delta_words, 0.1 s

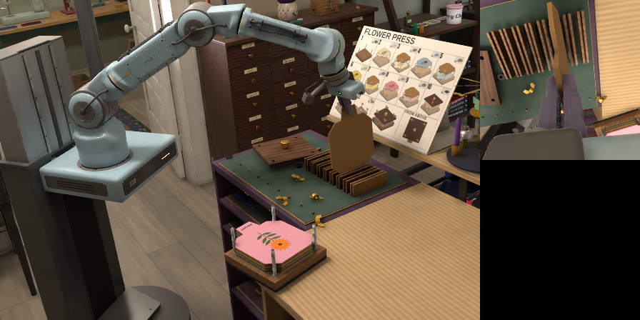R 234 552 1436, 29 95 9, 50 -8 -86, 4. Base. Camera 788, -4 42 90, 100 10 0

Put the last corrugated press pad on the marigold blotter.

R left 4 up 8 near 53 tipnear 5 tipright 6 close 4 B500500500
